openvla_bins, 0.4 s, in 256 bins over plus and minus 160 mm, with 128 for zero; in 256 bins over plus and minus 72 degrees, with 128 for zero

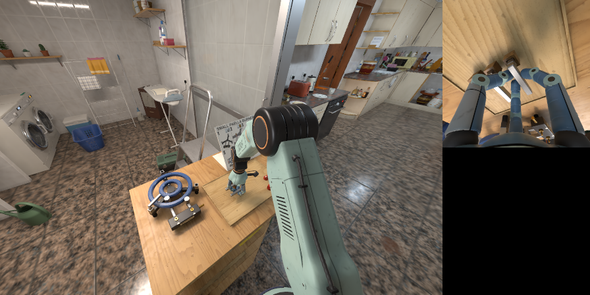R 85 230 797, 0 81 59, -43 53 -73, 12, tips 0 -14 146, 15 9 147, -11 5 145. Base. Camera 713, 0 -81 -59

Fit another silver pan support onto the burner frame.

128 114 118 128 128 128 0 128 128 128 127 127 127 128 128 128 128 128 128
